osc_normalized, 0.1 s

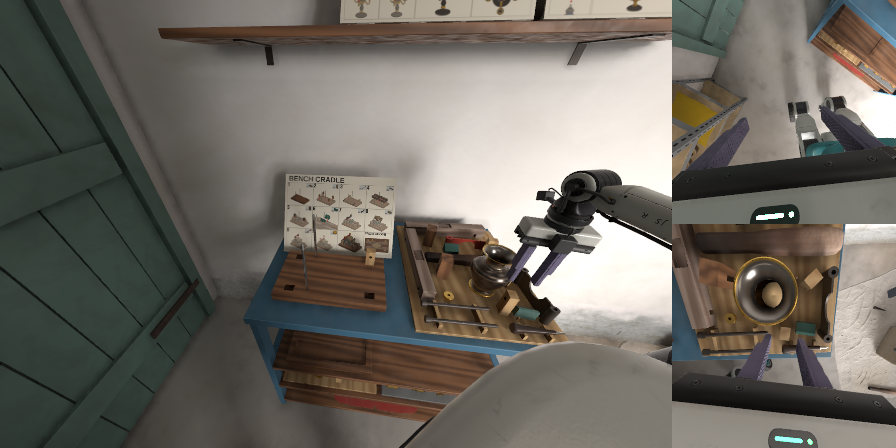R 209 -672 156, 0 0 -100, -77 -64 -1, 44. L 299 229 348, 0 0 -100, 0 -100 0, 128. Base. Head -33 35. Camera 143 -48 604, 69 -45 -58, -54 -84 0

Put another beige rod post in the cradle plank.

[-0.003, -0.001, -0.033, 0.000, 0.000, 0.000, 0.31, 0.000, 0.000, 0.000, 0.000, 0.000, 0.000, -1.00, 0.000, 0.000, 0.000, 0.000, 0.000]
